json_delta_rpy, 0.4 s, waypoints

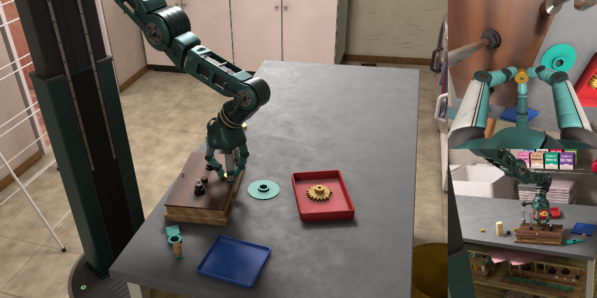R 510 29 65, 0 -1 -100, 95 31 0, 21, tips 0 -19 152, 15 9 151, -17 10 152. Base. Camera 1213 -666 747, -61 59 -52, 73 68 -7

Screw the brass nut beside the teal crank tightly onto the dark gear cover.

{"arm": {"position": {"x": -0.7, "y": -0.9, "z": 0.0}, "rotation": {"roll": 0.6, "pitch": -0.2, "yaw": -52.9}, "grip": 0.04, "thumb": {"thumb_x": 0.0, "thumb_y": 9.6, "thumb_z": -4.1}, "index": {"index_x": -11.5, "index_y": -6.1, "index_z": -5.9}, "middle": {"middle_x": 11.9, "middle_y": -7.4, "middle_z": -6.2}}, "base": {"forward": 0.2, "left": 0.0, "turn_left": 0.0}}
